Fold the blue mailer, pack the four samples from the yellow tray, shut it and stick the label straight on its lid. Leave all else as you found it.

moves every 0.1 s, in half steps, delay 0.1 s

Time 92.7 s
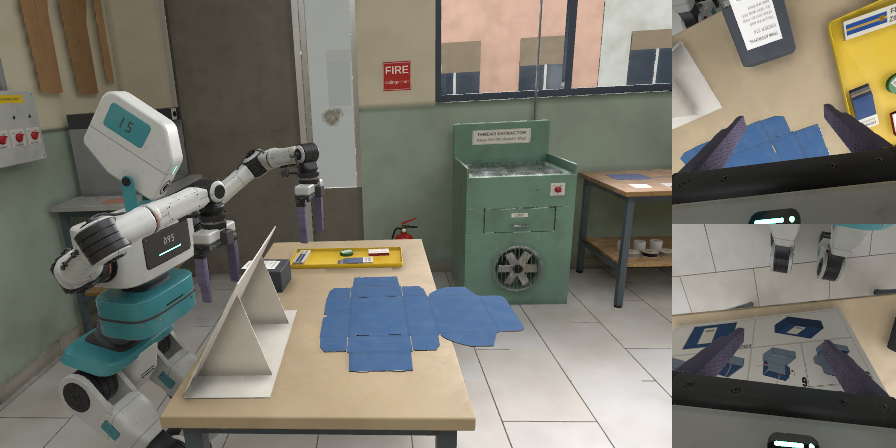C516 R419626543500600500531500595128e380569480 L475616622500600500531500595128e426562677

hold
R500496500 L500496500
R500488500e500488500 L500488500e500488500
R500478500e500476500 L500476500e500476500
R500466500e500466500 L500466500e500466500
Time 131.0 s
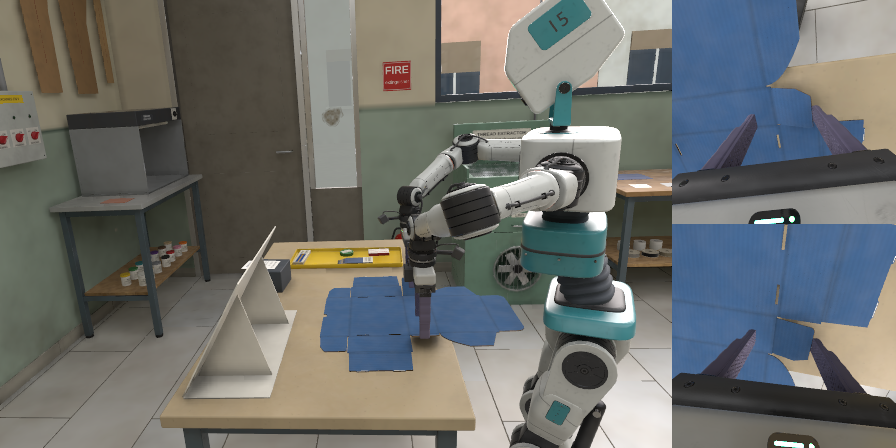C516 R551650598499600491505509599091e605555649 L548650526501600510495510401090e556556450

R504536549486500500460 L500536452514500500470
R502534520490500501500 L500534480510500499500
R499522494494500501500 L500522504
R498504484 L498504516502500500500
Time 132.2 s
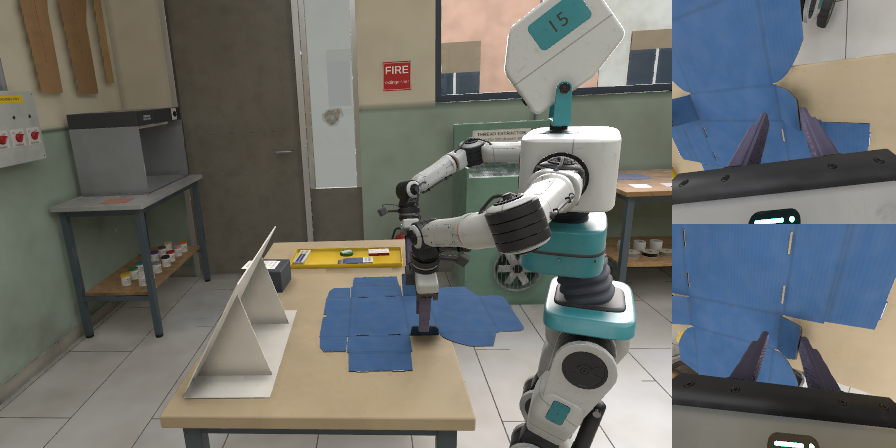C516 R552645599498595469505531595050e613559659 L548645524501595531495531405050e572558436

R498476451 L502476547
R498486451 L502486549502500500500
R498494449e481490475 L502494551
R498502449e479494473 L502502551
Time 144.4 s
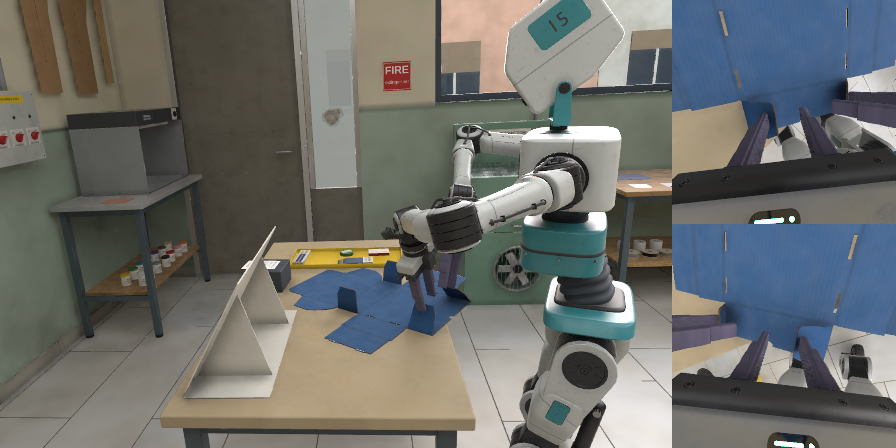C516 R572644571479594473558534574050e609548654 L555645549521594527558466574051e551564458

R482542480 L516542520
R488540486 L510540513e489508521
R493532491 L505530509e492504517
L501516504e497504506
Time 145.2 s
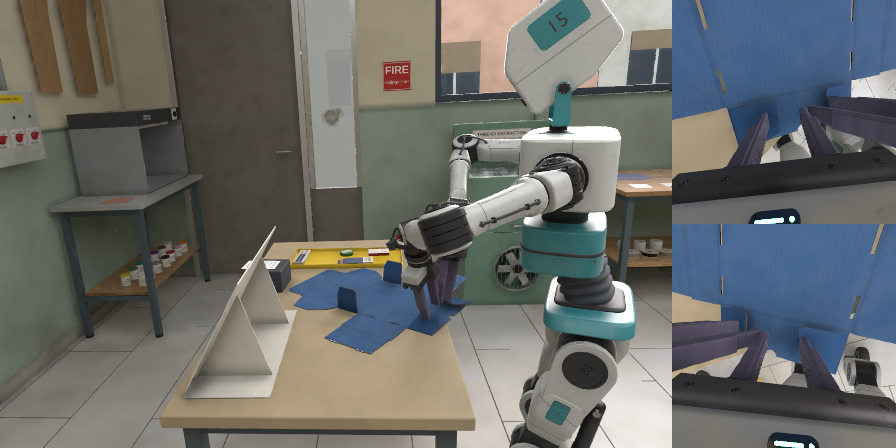C516 R569651567479594473558534574050e605555649 L558651553521594527557466574051e548568463

R537440547e541448547 L463438453
R545448558 L455448442
R544458566502498498540 L447460441498500500539
R522474581505498495500 L428476461494500503500
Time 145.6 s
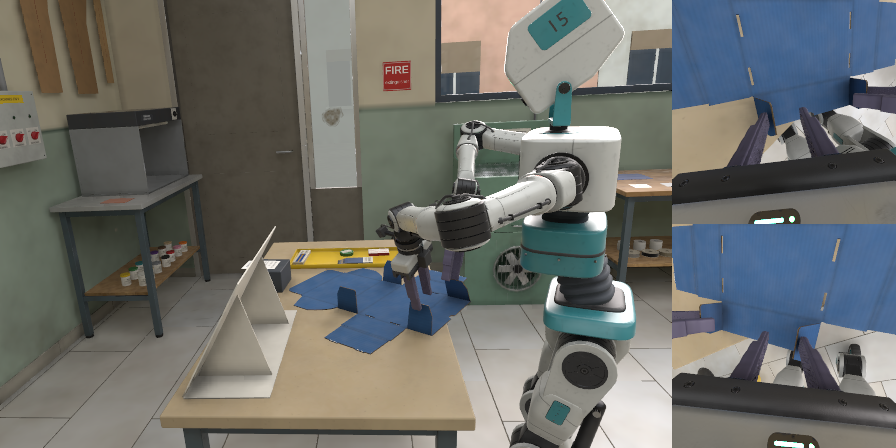C516 R578639578479594473558534574050e614546659 L550639542521594527557466574051e554562453

R495492594509500491500 L407490485489502507500
R480516610516500488500e533488524 L390516493485502510500
R481536619518500486500 L381538487482500514500
R498552619518500486500 L383554472482500516500e470504549
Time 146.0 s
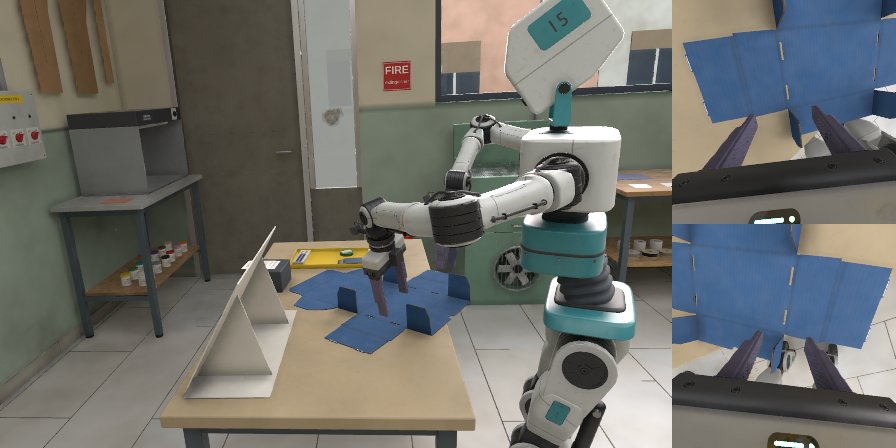C516 R577639600485597481559524577080e625542668 L529640538516597519560475576090e552561457

R516562615518500486500 L392560457482500516500
R520556599518500488500 L409556457484500514500
R517542575513500492500 L432546465489500511500
R509522541 L462526479493500507500
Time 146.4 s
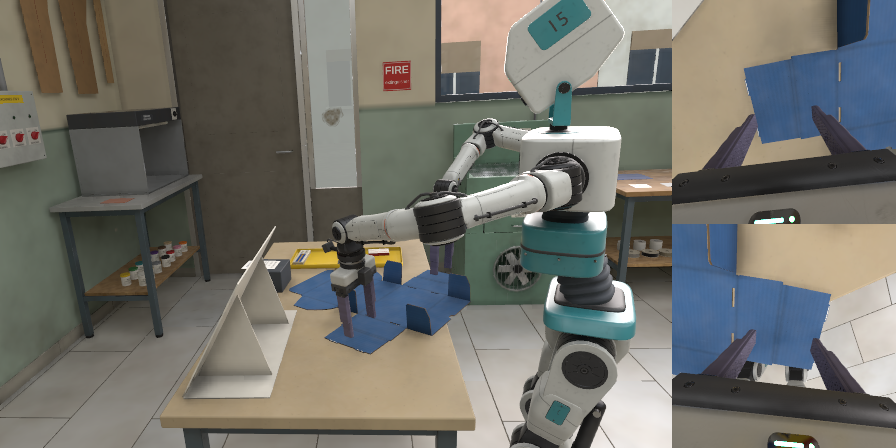C516 R579651622495600492561509579090e629546672 L507651530507599507561490578090e546563466

L487508492
hold
L500502500
hold
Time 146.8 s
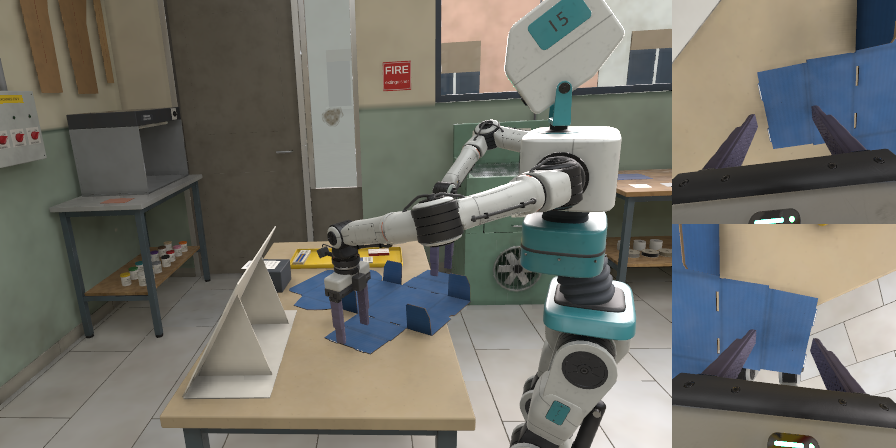C516 R580653626496600494561507579090e631547673 L504653528505600505562493578090e545564468

R500500500
R502508502 L502508502
R505522507 L503522508
R505528507498502502500e507524507 L503526508
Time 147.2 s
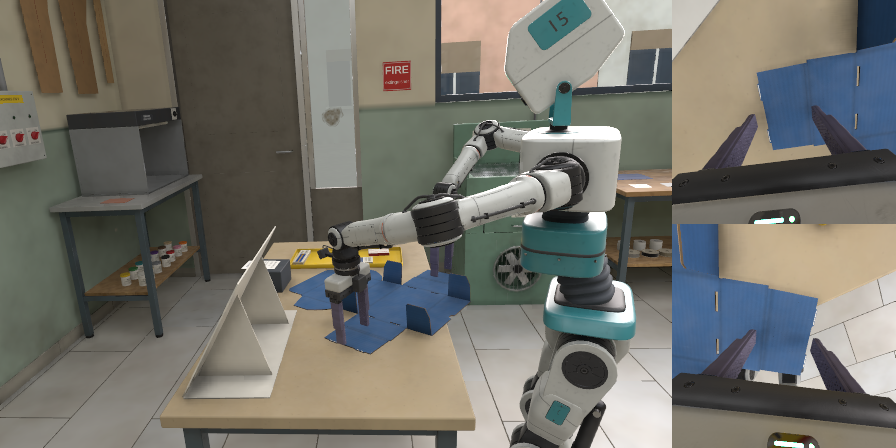C516 R580654626495600494561507579090e631547673 L504654528505600505562493578090e545565468

R503522504493502505500e524528517 L501520504
R497512496493500505500e517522512 L505510507
R488504482e496514500 L514504518
R484494480498500502500e487502492 L514496520
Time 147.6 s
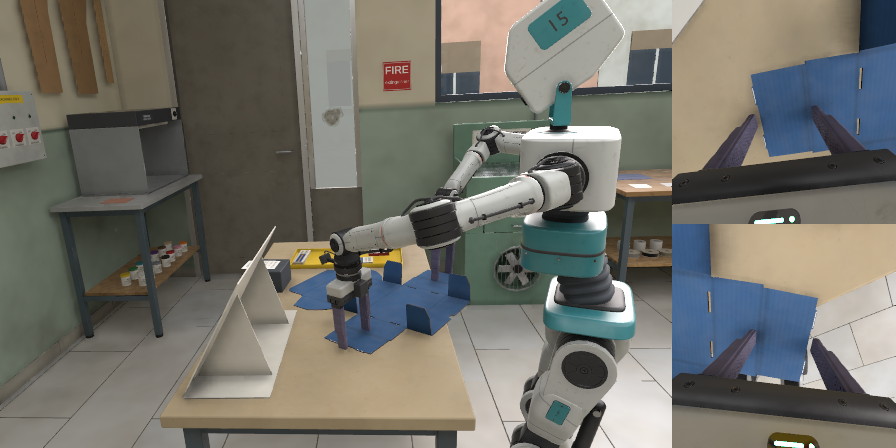C516 R580658626493599491561512578090e633552675 L505658530505600505562493578090e545566470

R491486489498500502500e500494500 L509488509502500498500
R491476491 L509478511
R493474491496500503500 L508474513
R490470487504500499500 L510472517500502502500
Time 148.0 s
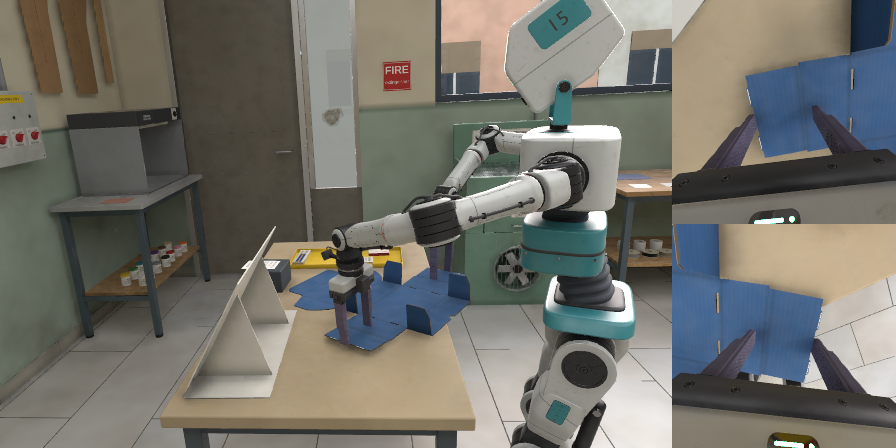C516 R580655625493599491561512578092e633552675 L506655531504600505561494579092e545565469

R482464480518500486500 L517464522491502509500
R477464473529500477500 L523464529480500516500
R474472469533500474500 L526474535471500521500
R470482464531500478500 L529484540469502522500
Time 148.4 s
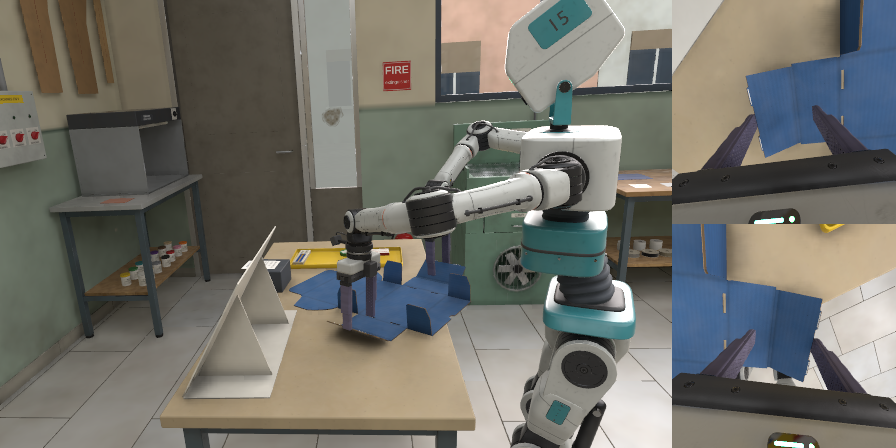C516 R577648622507599508562490578092e622547667 L509648534494599492561510579091e543562472

R467488460526498483500 L533492542475502519500
R467494460518498488500 L531498542484502512500
R472500464509500495500 L528506536491502505500
R481502477502500498500 L519508526498502502500
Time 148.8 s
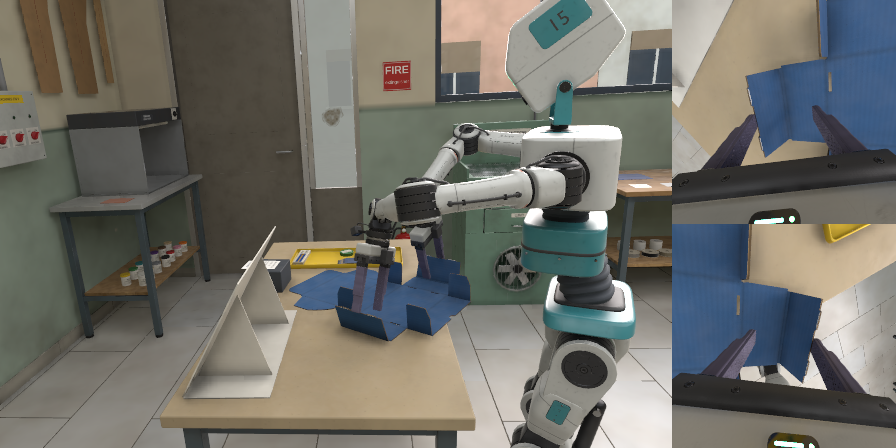C516 R572645615521594527558466574091e604547646 L514644541479594472557535574091e539560487

L512510516
hold
hold
hold
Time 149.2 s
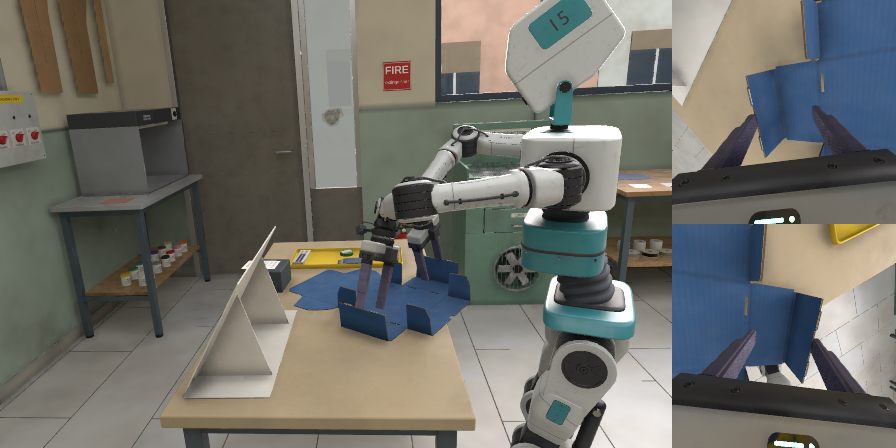C516 R570645613522594527558465574091e602548642 L516644544477593471557537573091e538560492

R514484520495500505500 L484494482509502491500
R528464536489500509500 L470474462516502488500
R521442527482500514500 L478444469522500485500
R503430504478498517500e559452560 L497430490524498483500
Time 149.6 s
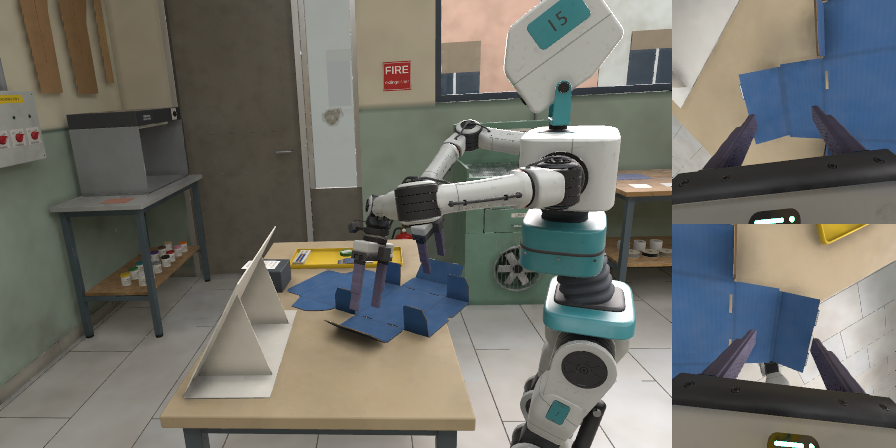C516 R574640617517596522559472576090e607544650 L512640539482596477559529575090e539559485

R482454480478484513500 L513452496518484488500e513478459
R467488458481466510500 L527484491511466493500
R451506438480450512500 L538498487510450497500
R439508424478438517500 L546498484512438499500
